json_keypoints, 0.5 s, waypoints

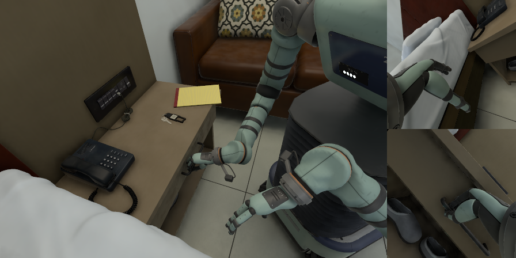R 533 -235 36, 43 -27 -86, 74 -45 51, 0, tips 15 36 103, 18 45 105, 4 39 103. L 491 69 210, 34 0 -94, -94 0 -34, 81, tips 13 10 103, 18 -89 104, 3 -89 105. Camera 624 206 681, -19 -69 -69, -92 37 -11
{"right": {"points": [480.9, -202.9, 139.3, 525.2, -230.2, 30.8, 540.0, -239.2, 40.9], "thumb": [14.5, 36.4, 102.8], "index": [17.9, 44.5, 104.7], "middle": [4.4, 38.9, 102.8]}, "left": {"points": [450.0, 69.1, 322.5, 443.5, 69.5, 192.6, 538.1, 69.4, 226.8], "thumb": [12.8, 10.3, 103.3], "index": [17.8, -89.0, 104.3], "middle": [3.4, -89.5, 105.3]}}

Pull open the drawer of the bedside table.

{"right": {"points": [480.5, -200.9, 142.9, 525.2, -228.3, 34.5, 539.9, -237.2, 44.7], "thumb": [16.4, 60.6, 89.1], "index": [15.8, 24.9, 94.4], "middle": [3.8, 34.5, 99.7]}, "left": {"points": [449.8, 69.7, 321.9, 443.0, 69.6, 191.9, 537.7, 69.7, 225.9]}}
